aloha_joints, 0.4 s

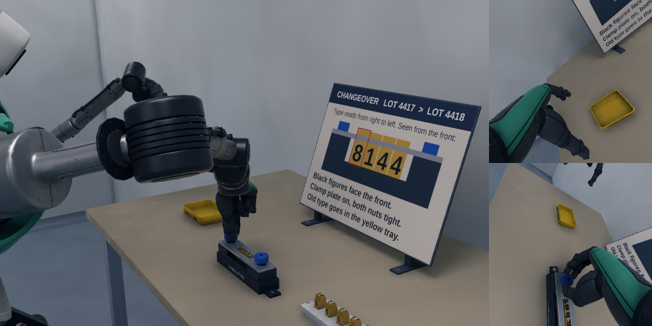R joints 122 49 -122 111 102 -35 -4, 497 -86 68, 2 0 -100, 52 85 1, 18, tips 13 31 124, 24 64 125, 5 63 124, -10 42 56, -22 42 51. L joints 56 49 -27 113 49 -95 35, 541 250 158, 0 0 -100, -100 0 0, 96, tips 15 12 123, 23 -106 124, 6 -106 125, -10 -40 66, -21 -39 60. Torso joints 230. Base. Camera 11 -1055 511, 46 85 -27, 87 -48 -4
[0.984, 0.864, -0.472, 1.966, 0.858, -1.664, 0.604, 1.00, 0.015, 0.012, 0.123, 0.023, -0.106, 0.124, 0.006, -0.106, 0.125, -0.010, -0.040, 0.066, -0.021, -0.039, 0.060, 2.131, 0.852, -2.134, 1.929, 1.783, -0.605, -0.078, 0.19, 0.013, 0.031, 0.124, 0.024, 0.064, 0.125, 0.005, 0.063, 0.124, -0.010, 0.042, 0.056, -0.022, 0.042, 0.051, 0.230, 0.000, 0.000, 0.000]

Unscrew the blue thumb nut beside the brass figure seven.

[0.975, 0.867, -0.471, 1.968, 0.857, -1.658, 0.605, 1.00, 0.015, 0.012, 0.123, 0.023, -0.106, 0.124, 0.006, -0.106, 0.125, -0.010, -0.040, 0.067, -0.021, -0.039, 0.060, 1.853, 0.745, -1.831, 1.576, 2.257, -1.070, -1.147, 0.03, 0.020, 0.055, 0.114, 0.022, 0.050, 0.120, 0.006, 0.051, 0.120, -0.010, 0.043, 0.056, -0.021, 0.041, 0.051, 0.232, 0.000, 0.000, 0.000]
